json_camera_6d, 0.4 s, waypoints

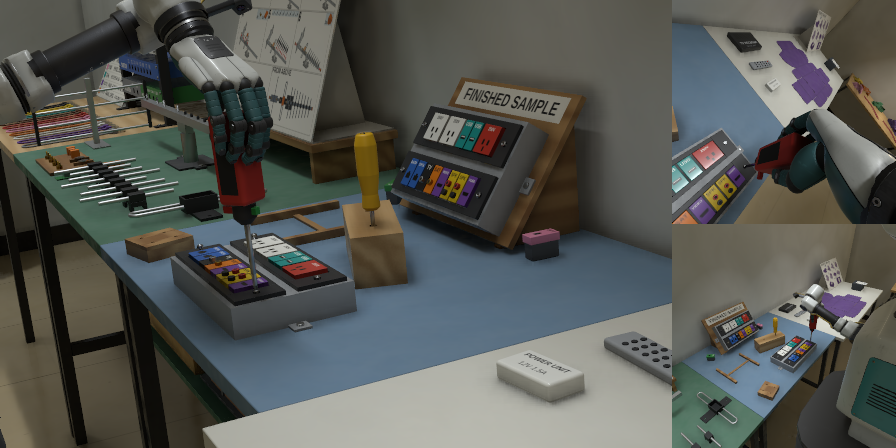R -112 -87 1314, 8 97 22, 66 11 -74, 37, tips 10 20 124, 22 69 125, 5 73 126, -12 67 121, -27 68 110. Base. Camera 455, -10 -96 -25
{"arm": {"position": [-0.112, -0.087, 1.314], "rotation": [0.744, -0.208, 0.635, 0.662, 0.110, -0.741], "gripper": 0.037, "thumb": [0.010, 0.020, 0.124], "index": [0.022, 0.069, 0.125], "middle": [0.005, 0.073, 0.126], "ring": [-0.012, 0.067, 0.121], "little": [-0.027, 0.068, 0.110]}, "base": [0.000, 0.000, 0.000]}

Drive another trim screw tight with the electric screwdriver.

{"arm": {"position": [-0.114, -0.081, 1.314], "rotation": [0.753, -0.200, 0.627, 0.654, 0.119, -0.747], "gripper": 0.022, "thumb": [0.028, 0.052, 0.114], "index": [0.021, 0.057, 0.122], "middle": [0.004, 0.062, 0.122], "ring": [-0.012, 0.062, 0.120], "little": [-0.027, 0.068, 0.110]}, "base": [0.000, 0.000, -0.001]}
